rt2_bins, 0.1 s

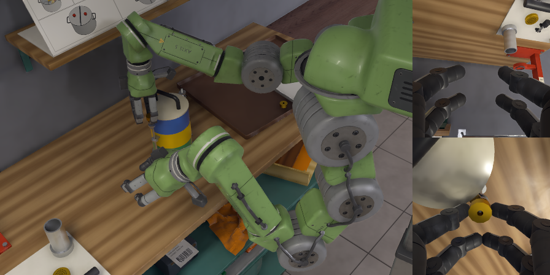R 631 81 188, 4 6 -100, -79 61 0, 20, tips 19 -18 146, 18 17 146, -18 7 143, -18 -6 143. L 421 322 276, 75 1 -67, -2 100 0, 35, tips 18 26 147, 18 -26 146, -18 -26 146, -18 26 146. Base. Camera -103 784 997, 45 -59 -67, -83 -56 -6

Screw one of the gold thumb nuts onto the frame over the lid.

0 129 126 128 128 128 85 245 128 128 128 128 128 128 128 128 128 128 128 128 128 128 128 128 128 128 182 128 128 128 128 128 128 128 128 128 128 128 128 128 128 128
